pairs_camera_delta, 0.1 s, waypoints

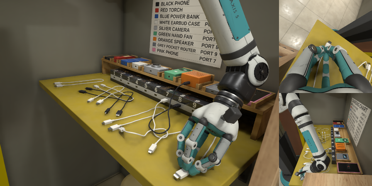R 109 157 419, -56 82 -12, -39 -13 91, 8, tips 0 -13 147, 9 -3 146, 8 10 147, -5 10 145, -9 -5 145. Base. Camera 300, 5 -94 -34

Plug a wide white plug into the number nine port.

position x=+0 y=-12 z=-5 rotation rx=+0.1 ry=+0.0 rz=+0.0 grip=-8 thumb thumb_x=+0 thumb_y=+6 thumb_z=-3 index index_x=-5 index_y=+2 index_z=-3 middle middle_x=-5 middle_y=-5 middle_z=-4 ring ring_x=+1 ring_y=-4 ring_z=-2 little little_x=+5 little_y=+3 little_z=-3 | base forward=+0 left=+0 turn_left=+0.0
